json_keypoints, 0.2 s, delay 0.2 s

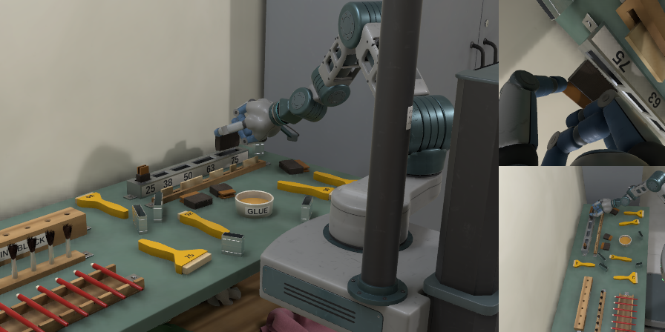R 674 -312 101, 91 2 -40, -3 100 0, 66, tips 0 -42 156, -15 0 128, 0 43 158, 23 0 97. Base. Camera -534 1012 615, 62 -72 -33, -75 -66 2
{"arm": {"points": [564.1, -315.3, 149.7, 674.9, -355.4, 101.0, 672.7, -269.3, 101.3], "thumb": [0.0, -42.0, 156.2], "index": [-15.0, 0.0, 128.3], "middle": [0.0, 43.1, 158.2], "ring": [22.9, 0.0, 96.7]}, "base": [0.0, 0.0, 0.000]}

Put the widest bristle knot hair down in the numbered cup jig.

{"arm": {"points": [563.1, -319.1, 143.8, 674.3, -349.8, 95.1, 671.2, -278.6, 95.4], "thumb": [0.0, -31.9, 153.3], "index": [-18.4, 0.0, 125.0], "middle": [0.0, 26.4, 153.2], "ring": [23.6, 0.0, 98.5]}, "base": [0.1, 0.0, 0.000]}
